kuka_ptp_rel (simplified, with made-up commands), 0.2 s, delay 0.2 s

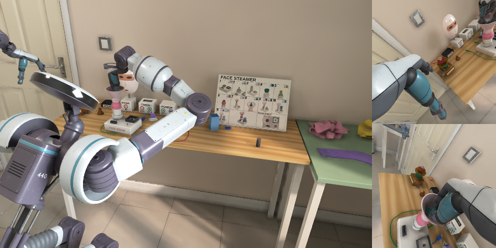R joints 145 23 -67 108 90 -75 29, 649 165 215, 3 8 -100, 49 87 8, 2, tips 22 43 153, 24 77 155, 9 55 79. L joints -33 80 132 117 102 -105 20, 447 556 275, 0 0 -100, -100 0 0, 119, tips 21 14 152, 30 -130 154, 6 -130 154. Torso joints 144. Base. Camera -417 -834 722, 79 41 -44, 47 -88 3

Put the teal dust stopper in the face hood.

R: PTP_REL {A1 0.02, A2 0.22, A3 0.53, A4 0.35, A5 -0.69, A6 0.68, A7 0.24}
R: GRIP(3.2)
R: SET_index({index_x 0.0, index_y -1.0, index_z -0.1})
